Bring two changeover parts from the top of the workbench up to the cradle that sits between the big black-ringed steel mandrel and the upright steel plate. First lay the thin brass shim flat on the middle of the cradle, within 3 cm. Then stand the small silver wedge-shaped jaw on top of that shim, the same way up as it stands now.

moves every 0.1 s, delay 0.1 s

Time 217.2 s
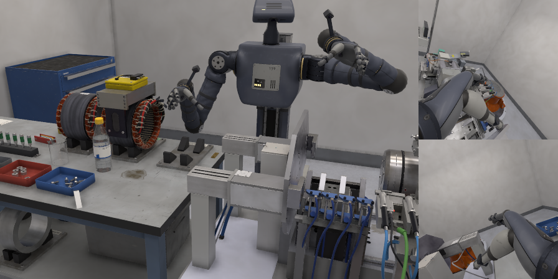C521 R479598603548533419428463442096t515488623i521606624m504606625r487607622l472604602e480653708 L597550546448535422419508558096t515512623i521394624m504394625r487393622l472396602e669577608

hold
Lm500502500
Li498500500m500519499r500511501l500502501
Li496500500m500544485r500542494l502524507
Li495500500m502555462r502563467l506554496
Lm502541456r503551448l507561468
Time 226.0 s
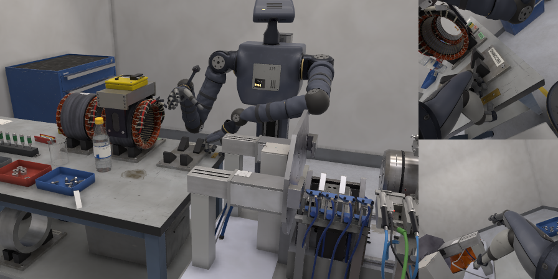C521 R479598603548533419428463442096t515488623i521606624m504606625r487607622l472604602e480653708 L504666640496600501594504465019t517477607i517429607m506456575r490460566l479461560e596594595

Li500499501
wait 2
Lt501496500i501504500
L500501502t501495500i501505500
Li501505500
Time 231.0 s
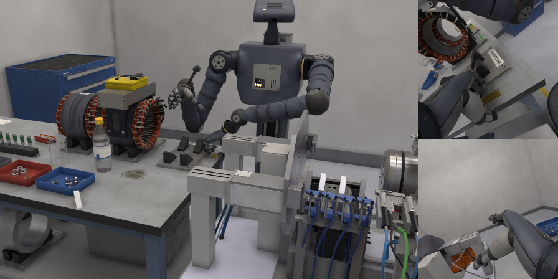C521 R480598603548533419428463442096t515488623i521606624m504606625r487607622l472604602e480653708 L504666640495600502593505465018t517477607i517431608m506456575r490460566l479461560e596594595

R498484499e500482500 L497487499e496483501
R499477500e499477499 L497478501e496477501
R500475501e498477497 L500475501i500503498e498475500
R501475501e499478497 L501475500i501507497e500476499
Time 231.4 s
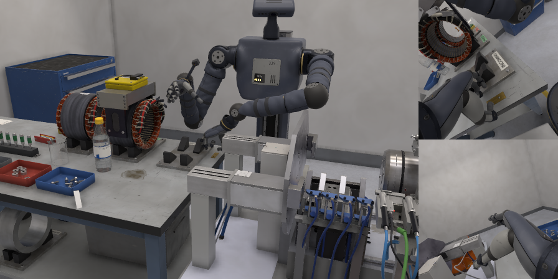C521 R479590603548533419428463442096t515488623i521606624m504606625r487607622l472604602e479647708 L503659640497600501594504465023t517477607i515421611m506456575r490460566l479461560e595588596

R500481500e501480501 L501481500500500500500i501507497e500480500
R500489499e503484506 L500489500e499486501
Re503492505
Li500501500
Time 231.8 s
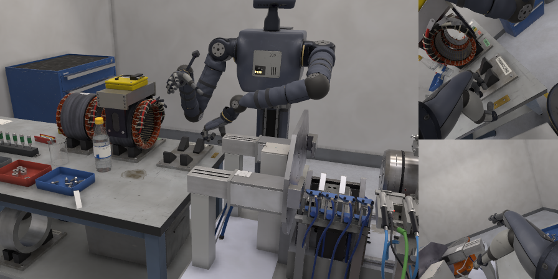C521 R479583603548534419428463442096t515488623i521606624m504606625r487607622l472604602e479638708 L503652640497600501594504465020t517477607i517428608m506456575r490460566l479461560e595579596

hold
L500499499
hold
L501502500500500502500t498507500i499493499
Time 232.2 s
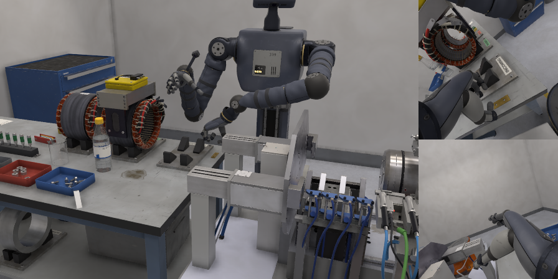C521 R479583603548533419428463442096t515488623i521606624m504606625r487607622l472604602e480638709 L503652640497600501594504465019t517477607i517429608m506456575r490460566l479461560e594579596

L502507499500499505500
L504512499499498508500t499506500
L505515500499498510500i500499500
L506517500499498511500
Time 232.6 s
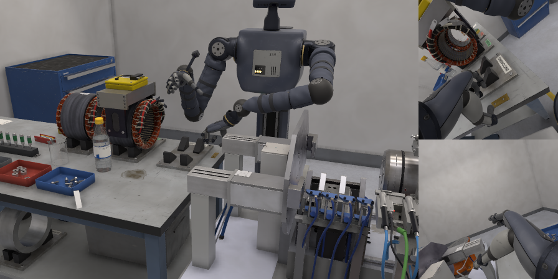C521 R479583603548533419428463442096t515488623i521606624m504606625r487607622l472604602e480638709 L503655639488599500594511467029t516483607i516422607m506456575r490460566l479461560e598584596

L505517499499498511500
L505517499499498511500
L504515499499498511500
L504513500500498509500
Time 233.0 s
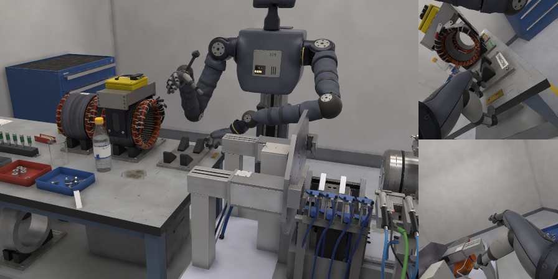C521 R479583603548533419428463442096t515488623i521606624m504606625r487607622l472604602e480638709 L505663639472596499591526469029t516484607i516423607m506456575r490460566l479461560e609599600

L504511500500499507500
L502508499499499505500
hold
L500501500
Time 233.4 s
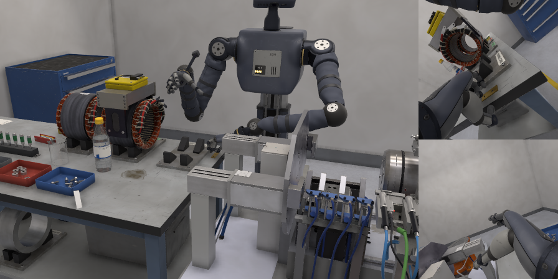C521 R479583603548533419428463442096t515488623i521606624m504606625r487607622l472604602e480638709 L506667639463593497589534471029t516484607i516423607m506456575r490460566l479461560e617609605

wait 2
L501501500
L502503501
L502505501
L501505501
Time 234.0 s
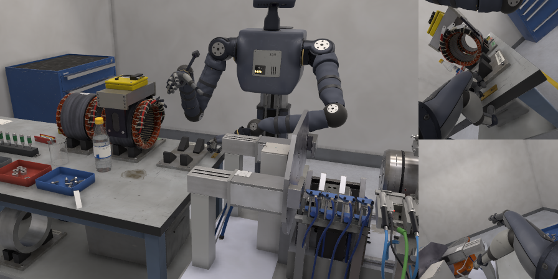C521 R479583603548533419428463442096t515488623i521606624m504606625r487607622l472604602e480638709 L506667639463593497589534471029t516484607i516423607m506456575r490460566l479461560e617610606

L500505501
L500505501
L500506500
L500500500
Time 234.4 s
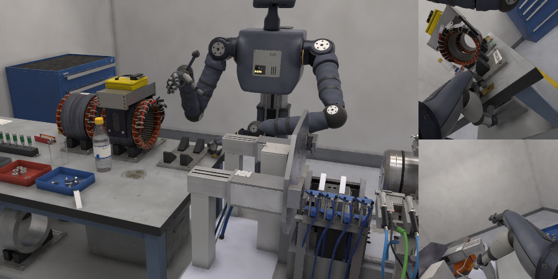C521 R479583603548533419428463442096t515488623i521606624m504606625r487607622l472604602e480638709 L506669639463593497589535471029t516484607i516423607m506456575r490460566l479461560e618611606

hold
Li500500501
L500500500
hold
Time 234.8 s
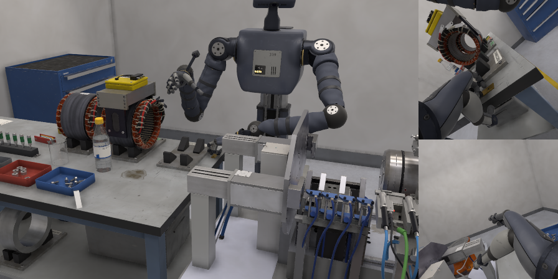C521 R479583603548533419428463442096t515488623i521606624m504606625r487607622l472604602e480638709 L506669639463593497589534471029t516484607i516423607m506456575r490460566l479461560e618611606

hold
L502500499
L504500498
L506500498
L506500498
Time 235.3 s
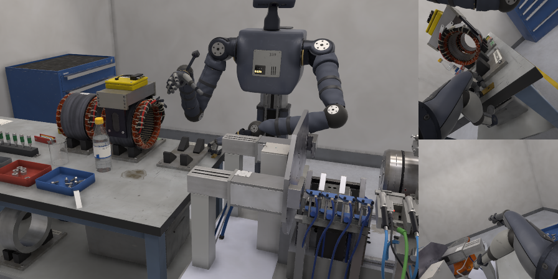C521 R479583603548533419428463442096t515488623i521606624m504606625r487607622l472604602e480638709 L507669639463593497589534471030t516484607i516422608m506456575r490460566l479461560e618611606

L505500498
L504500498501500499500
L501497499501501497500
L499494500500501494500t501497500i501504500
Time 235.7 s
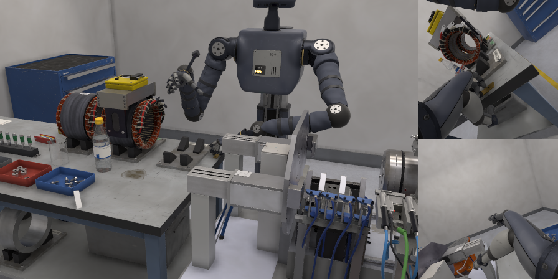C521 R479583603548533419428463442096t515488623i521606624m504606625r487607622l472604602e480638709 L509669638464593498589534471030t516484607i516422608m506456575r490460566l479461560e620610605

L497492501500502492500t502488500i502512500
L496492502501502490500i501512500
L495494501501502489500t500498499i500501499
L495495501501502489500t500500499i500501499m500500497r500500498l500500498
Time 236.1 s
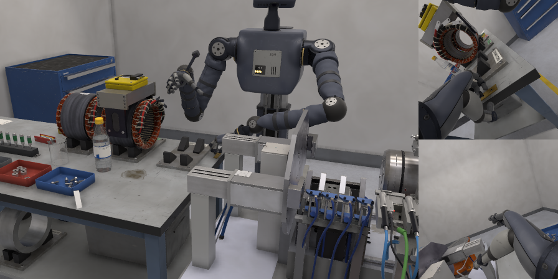C521 R479583603548533419428463442096t515488623i521606624m504606625r487607622l472604602e480638708 L509666638474597499592524469016t517475607i518432608m506456575r490460566l479461560e613601600

L495495501501502489500i500502500m500500499r499500500l500500499
L495495502501502489500t500502500i500502500
L496496501501502491500t500500499i501505499m500500499r500500499l500500499
L497497501501501493500t500498500i500501500m500500501r501500500l500500501
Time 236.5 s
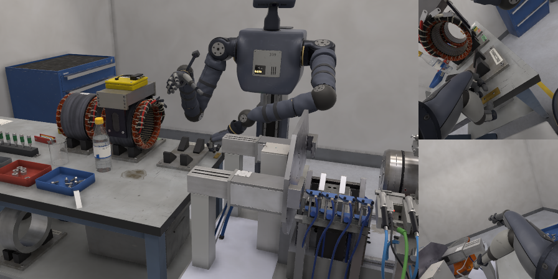C521 R479583603548533419428463442096t515488623i521606624m504606625r487607622l472604602e480638709 L507665639490600501594509466015t517475606i517434608m506456573r490460566l479461559e601589597

L499498501500501496500i500502500m500500501r500500499l501500500
Li499499501m500500502r500500501l500500501
L500500500i500501500
Lt501497499i501504499m500500498r500499499l500500499
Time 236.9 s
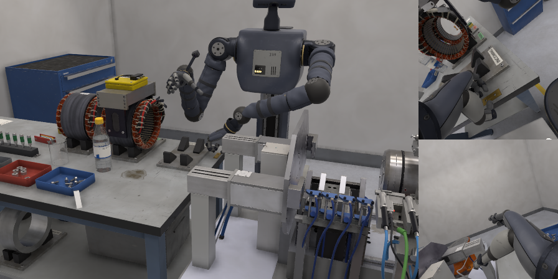C521 R479583603548533419428463442096t515488623i521606624m504606625r487607622l472604602e480638709 L507664639497600501594503465013t517473606i517435608m506457574r490460566l479461559e596584597

Lt500499500i500501500m500499500r500499500l501500500
Lt500497499i500502499m500500499r500500499l501500499
Lt500499501i499498501m500500502r500500501l500500501
L500502501m500500501
L499505501r500500501
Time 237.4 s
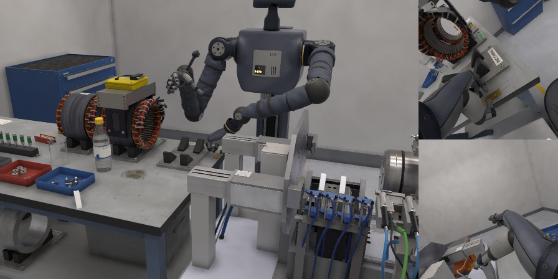C521 R479583603548533419428463442096t515488623i521606624m504606625r487607622l472604602e480638709 L507664639497600501594503465009t517471606i518437607m506457573r490460565l479461559e596584597

L499506501500499500500i500499500
L499506500
L500505500
L500505500
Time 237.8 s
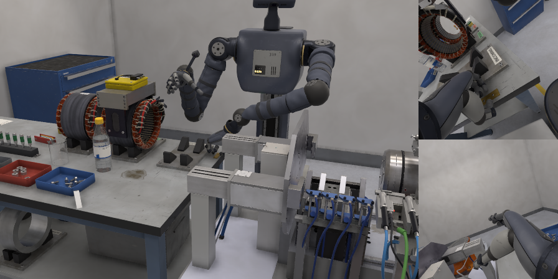C521 R479583603548533419428463442096t515488623i521606624m504606625r487607622l472604602e480638709 L506666639497600501594503466010t517471607i518435608m506456574r490460566l478461560e595586597

L500506500
L500506500
L500499500
L501499500t500501501
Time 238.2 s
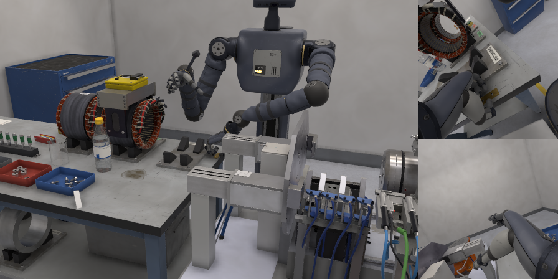C521 R480583603548533419428463442096t515488623i521606624m504606625r487607622l472604602e480638709 L506667639497600501594504466010t517470606i518435607m506456574r490460566l478461560e595587598

L500500500
hold
hold
hold
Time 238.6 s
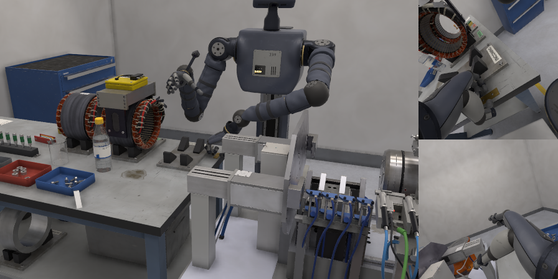C521 R479583603548533419428463442096t515488623i521606624m504606625r487607622l472604602e480638709 L506667639497600501594503466011t517471606i518435608m506456574r490460566l478461560e595587598

Lt500495500i500505500
hold
Li501505500
L500501500i501505500
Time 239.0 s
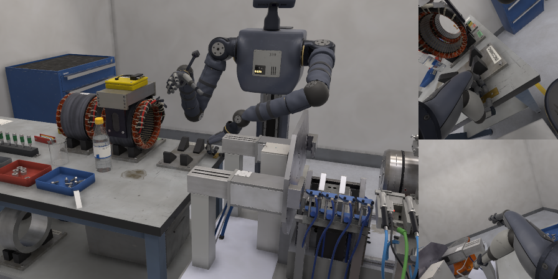C521 R479583603548533419428463442096t515488623i521606624m504606625r487607622l472604602e480638709 L506667639497600501594503466005t517467606i518438608m506456574r490460566l478461560e595587598

Lt500501499i500502499
L501503500t500498498i500504497m500500497r500500497l501500498
L501503500
Lt501495498i501505498m500500497r500500497l501499497
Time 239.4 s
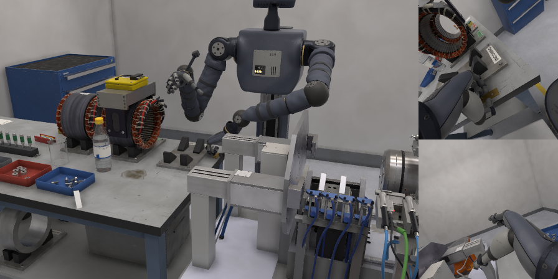C521 R479583603548533419428463442096t515488623i521606624m504606625r487607622l472604602e480638709 L506667640497600501594503466006t517468606i518439607m506456572r490460565l479461559e595587598

Lt501496499m500500497r500500497l501500497
Lm500500497r500500497
Lm500500497r500500497l500500498
hold
